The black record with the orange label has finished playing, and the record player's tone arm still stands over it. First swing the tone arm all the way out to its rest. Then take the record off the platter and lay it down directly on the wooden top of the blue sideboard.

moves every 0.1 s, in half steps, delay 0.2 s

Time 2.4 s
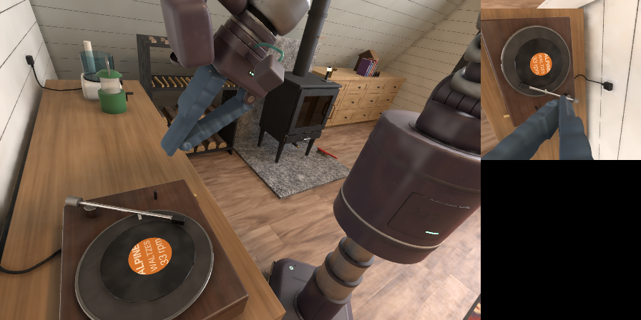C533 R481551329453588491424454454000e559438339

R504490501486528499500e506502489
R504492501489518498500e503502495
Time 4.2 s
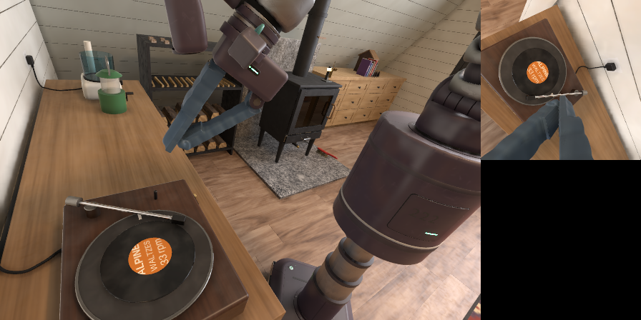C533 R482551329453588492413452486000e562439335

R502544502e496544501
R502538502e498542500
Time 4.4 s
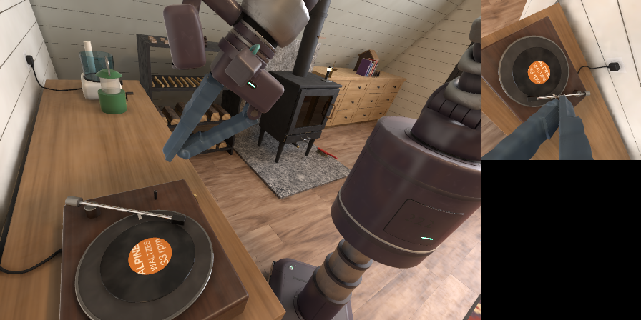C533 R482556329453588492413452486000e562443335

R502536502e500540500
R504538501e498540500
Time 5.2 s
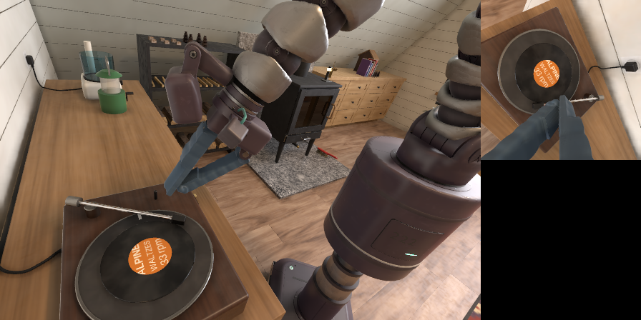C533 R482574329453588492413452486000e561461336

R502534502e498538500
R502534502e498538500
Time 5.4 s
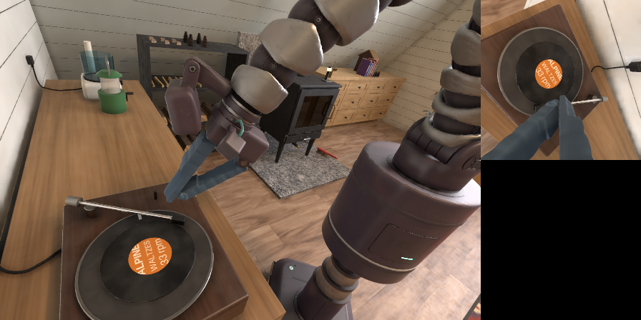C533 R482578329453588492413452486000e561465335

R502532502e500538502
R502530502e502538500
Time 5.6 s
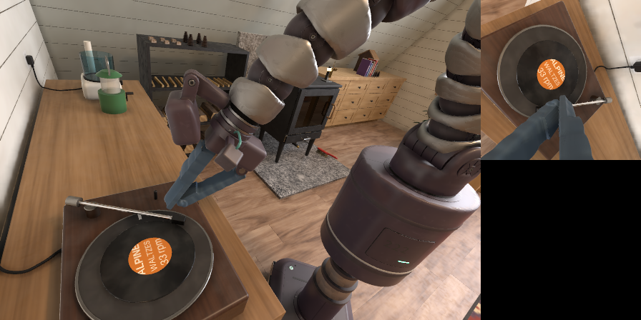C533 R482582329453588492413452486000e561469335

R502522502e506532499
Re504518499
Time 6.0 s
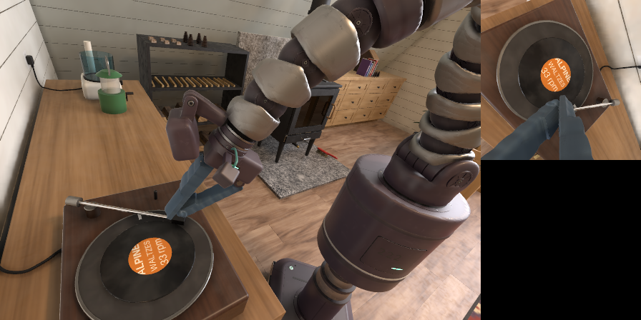C533 R482589329453588492413452486000e562477335

hold
hold
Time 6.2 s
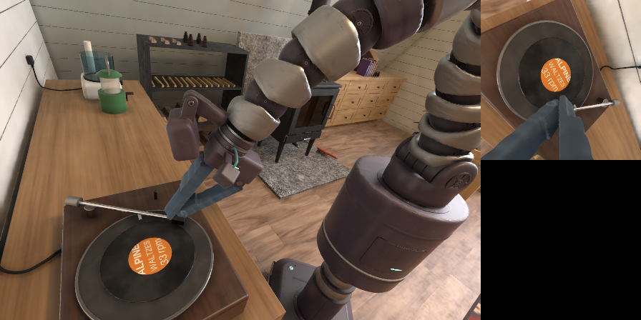C533 R482589329453588492413452486000e562478335

R502522498
R501550496
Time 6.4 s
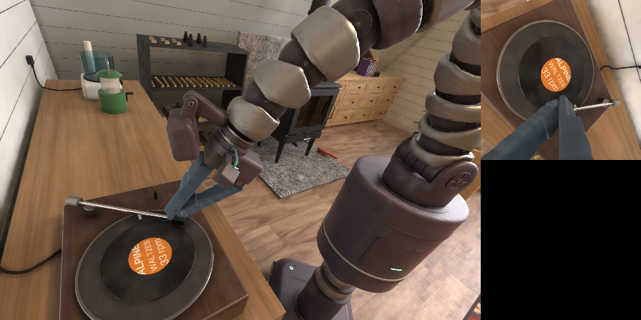C533 R482589329453588492413452486000e562478335

R502568498
R501568504
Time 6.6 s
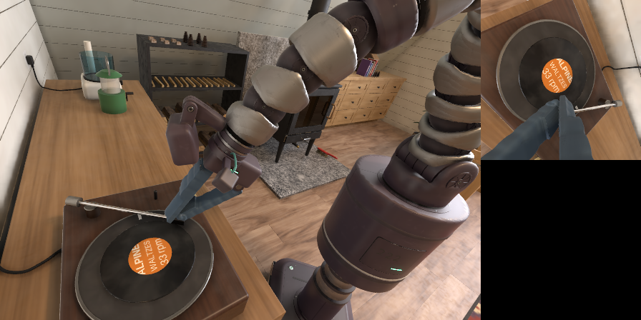C533 R482592328453588492413452486000e561479335

R505546526
R505518550
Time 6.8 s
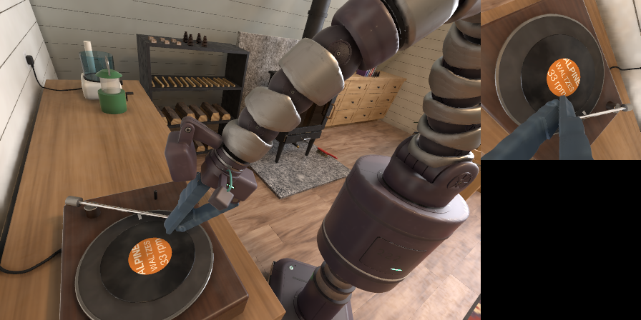C533 R482601328453588492413453485000e557483336

R507504564
R502498567
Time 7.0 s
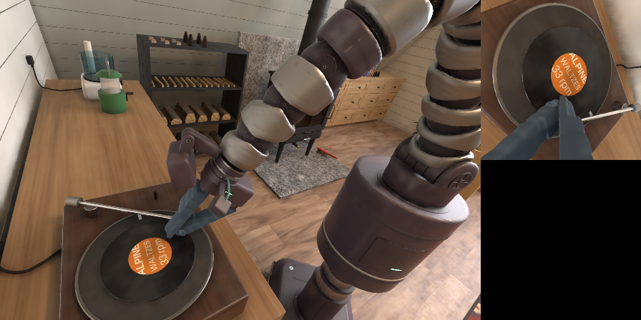C533 R482605332453588492413452485000e553486339

R498498565
R493496564
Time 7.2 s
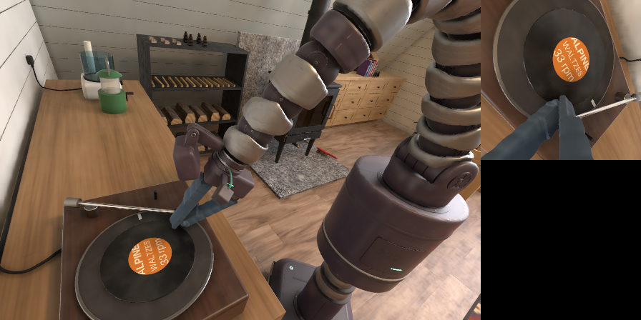C533 R482605339453588491414452485000e552486347

R489496565
R485496564
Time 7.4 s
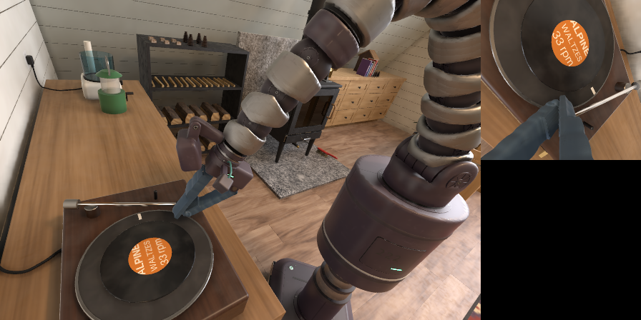C533 R482606345453588491413452485000e550485354

R484496556
R486496545502502502500
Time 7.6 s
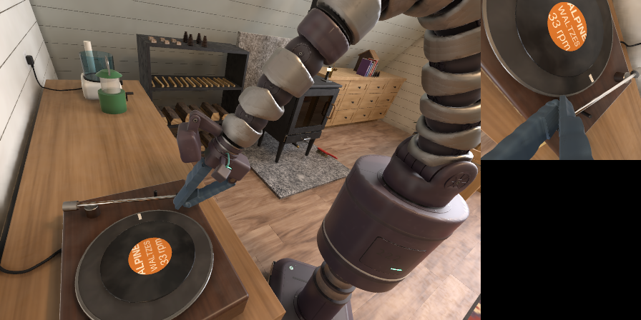C533 R480605352453588491413452485000e549485361

R490498534
R492498524
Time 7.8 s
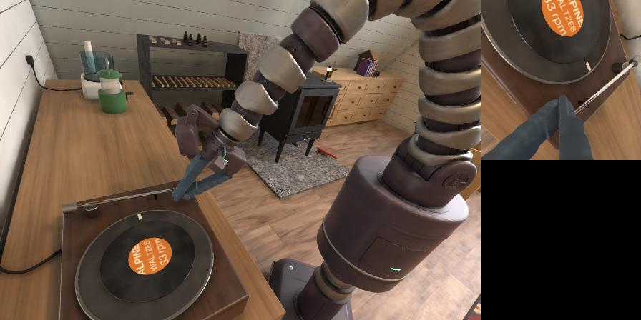C533 R478605358453588491413452485000e548485366

R496498513
hold
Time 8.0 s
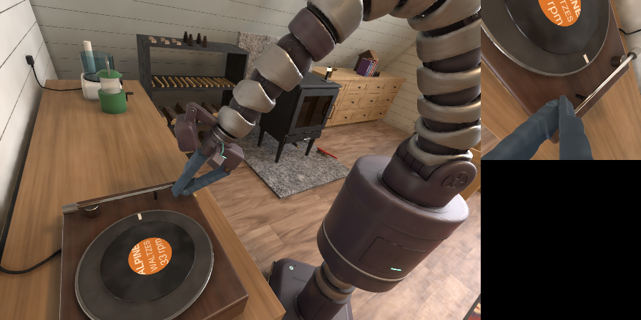C533 R477605361453588492414452485000e547486369

hold
R495486483500504502500
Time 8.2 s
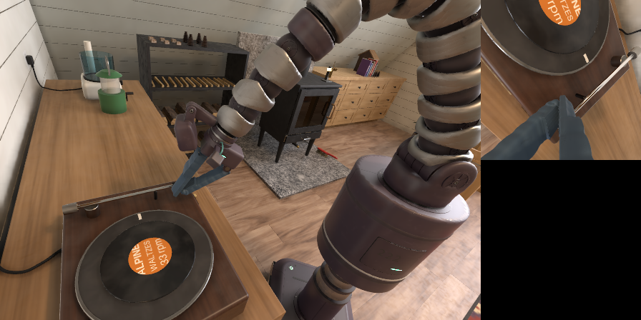C533 R477605361453588492414452485000e547486370

R492476455502508502500
R490478425502512502500
R491488404502514502500
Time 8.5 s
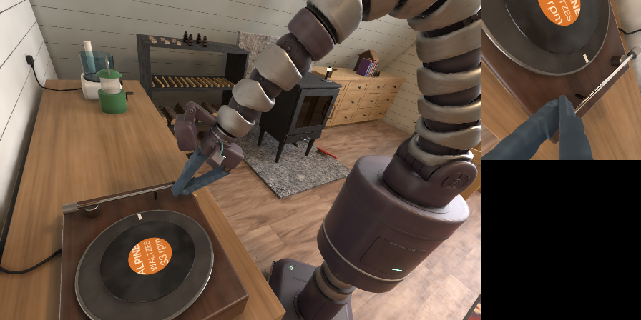C533 R476605360452588492414452486000e547486368

R489494396504516501500e524528353
R488498399505516503500e529538371
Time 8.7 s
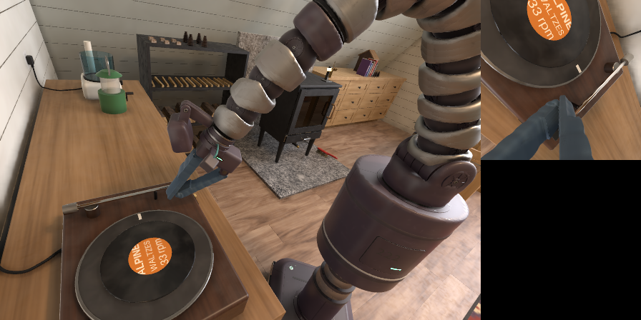C533 R475602353452587495413451490000e549485356

R491504406502514502500e527542402
R489506419501512504500
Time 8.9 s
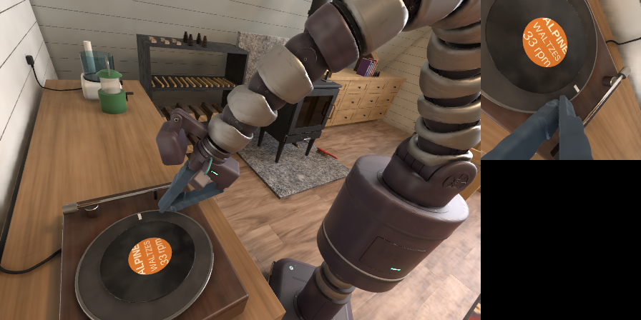C533 R473602341451587500413451494000e551488339

R494514444498508502500
R496518468
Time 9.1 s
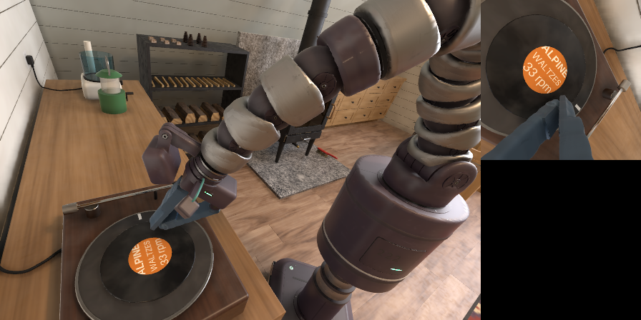C533 R472603330451587505413451498000e555493326

R496508489
R500500500
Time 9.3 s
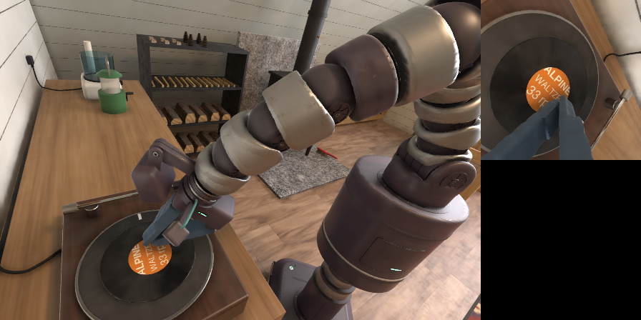C533 R472605323451587507413450501000e557499321

Re489492504
hold
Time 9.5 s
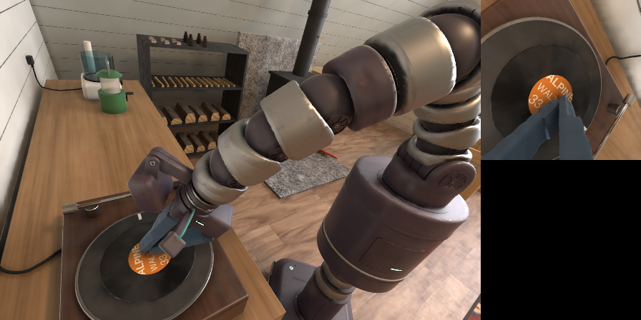C533 R471607321450586507413450501000e557500320

hold
hold
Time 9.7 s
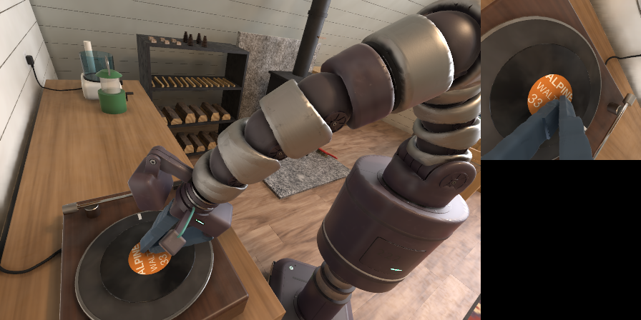C533 R471607322450587506413450502000e556499321

R500498500
R500500500
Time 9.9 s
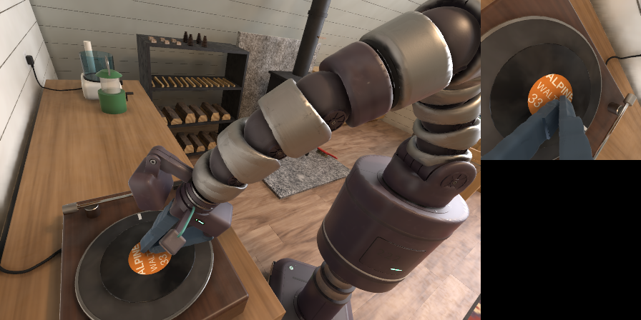C533 R471607322450587506413450502000e555499321

R502502502
R502502502
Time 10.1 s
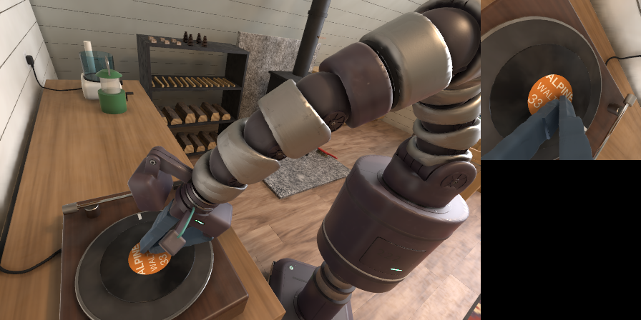C533 R471607322450587506413450502000e555499321

hold
R505502503
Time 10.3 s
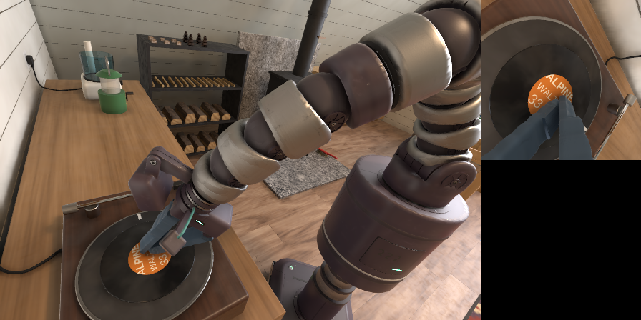C533 R471607322450586506414450502000e555499321

R516502509
R530502517
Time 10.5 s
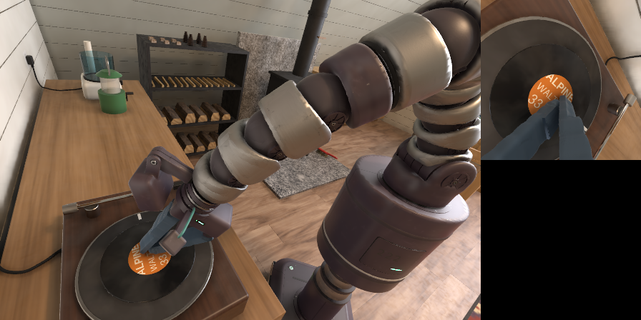C533 R471607322450586505414450502000e555499321

R539502525
R543502527
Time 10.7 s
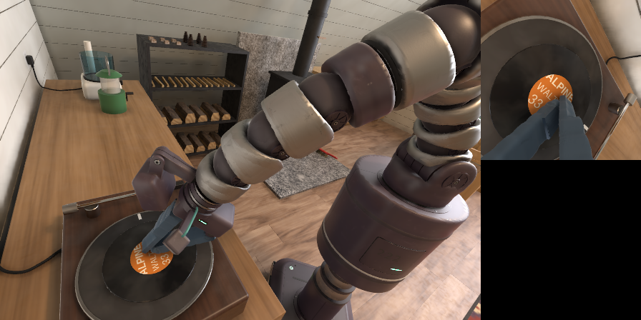C533 R473607322449586505414449501000e556499321

R544502529
R542500529
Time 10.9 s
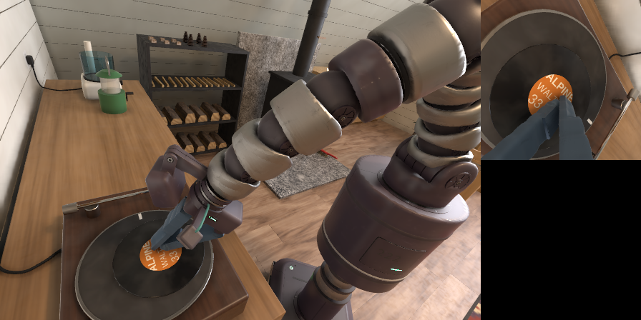C533 R477607325449586505414449502000e557496321

R542500529
R541500527
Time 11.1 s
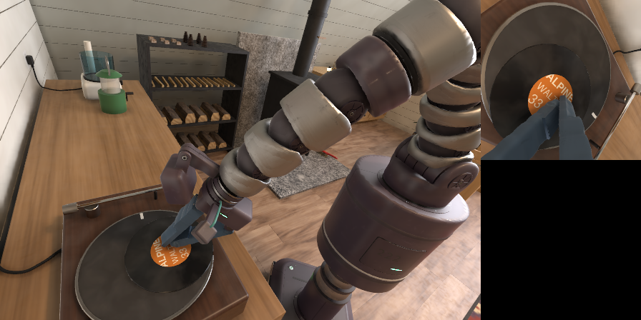C533 R481607327449586504414449502000e559493322

R542500529
R540500527
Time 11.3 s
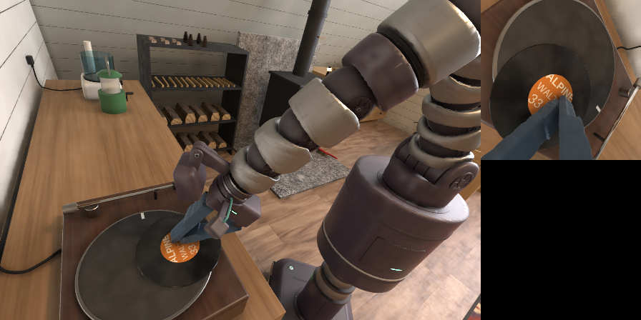C533 R486607330449586505414449502000e560491324

R537502524
R530502519
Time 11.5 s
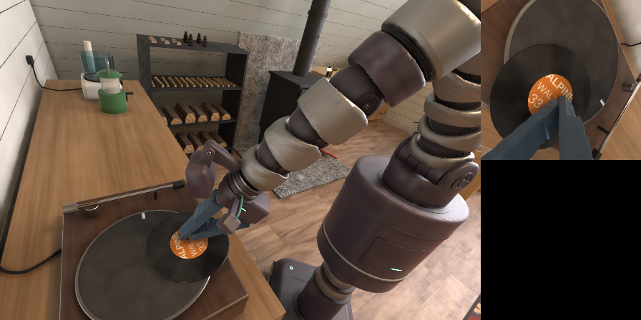C533 R490607332449586505414449501000e562490326

R517500513
hold
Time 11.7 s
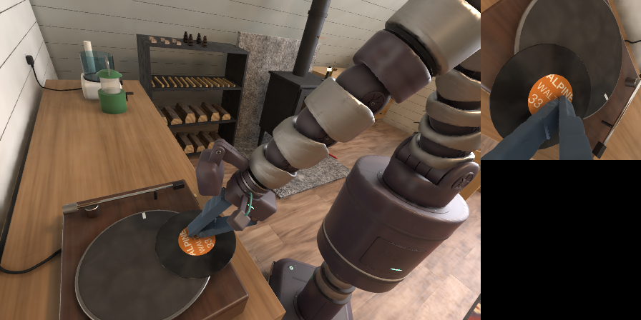C533 R493607334449586505414449501000e563488328

hold
R505502505
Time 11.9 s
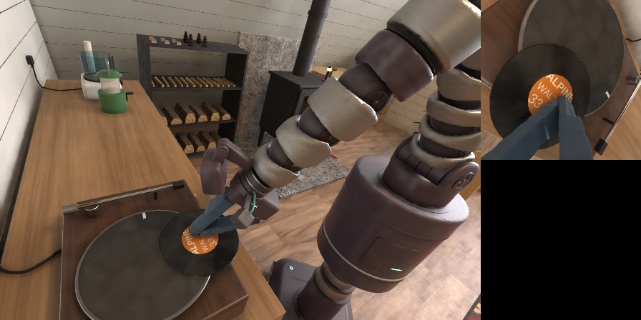C533 R494607335449586505414449501000e564488328

R502494502500500502500
R503478504497500509500
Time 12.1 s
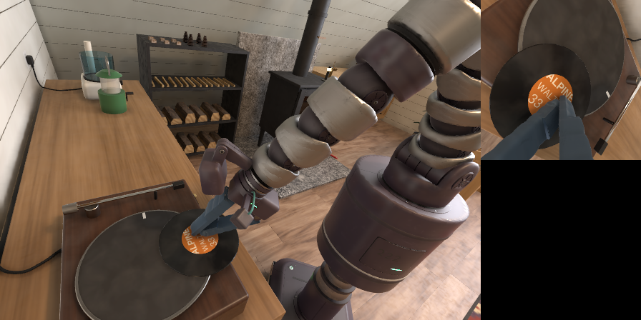C533 R494607335450586505414450501000e564488328

R501464504495502515500
R503466504498508521500
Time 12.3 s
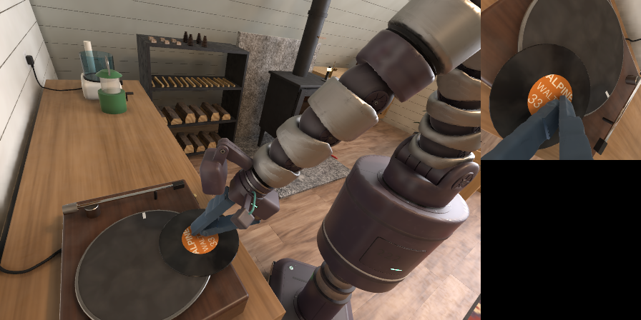C533 R494606335448585505415448501000e564488328

R498472502503516526500
R498478502505522530500
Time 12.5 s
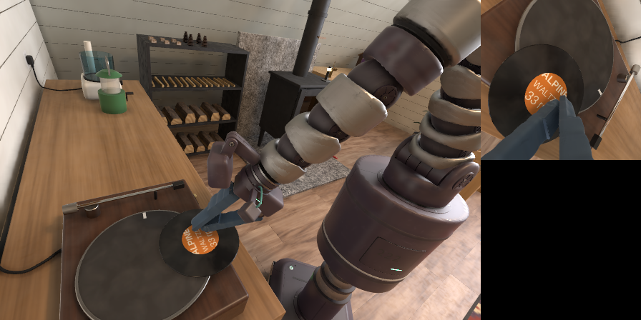C533 R494603335443582504418443504000e566485330

R499482506505524530500
R499482506507524529500
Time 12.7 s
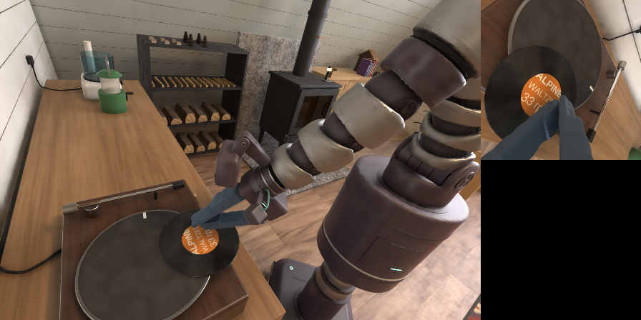C533 R494600336436576509424435508000e571487325

R501484504507522529500
R504486501507518525500e584594414
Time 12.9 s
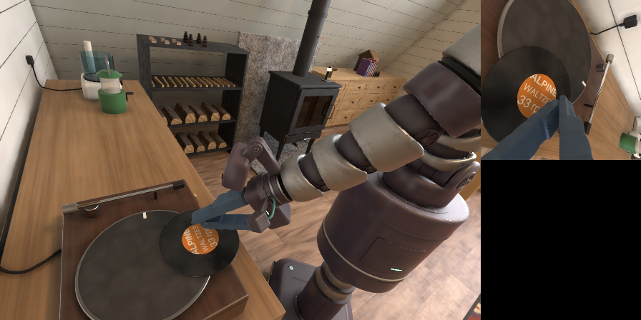C533 R493599336429569516433427513000e577492316

R506486499506516521500e576586435
R508490499506514519500
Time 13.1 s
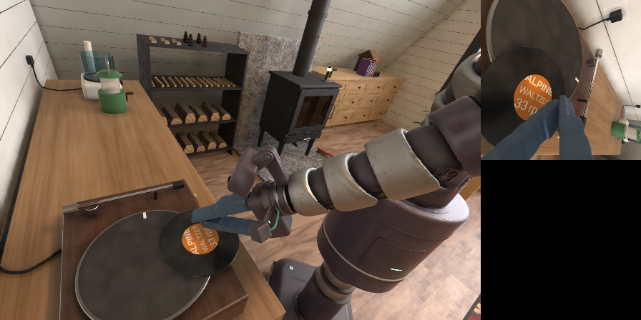C533 R493597337424560523442420516000e585501305

R515492493506512523500
R522488500511514528500
